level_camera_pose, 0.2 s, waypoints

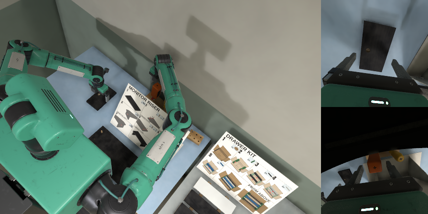R 144 1149 788, 0 100 0, 75 0 -67, 70. L -189 1322 804, 1 100 0, 81 -1 -59, 110. Base. Camera 1378, 12 86 49, 99 -14 0
R536787447500600500575500433070 L453830451501600500581499441110 B500500500

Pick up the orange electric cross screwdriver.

R536804447500600500574500433070 L453831451501600499581499441110
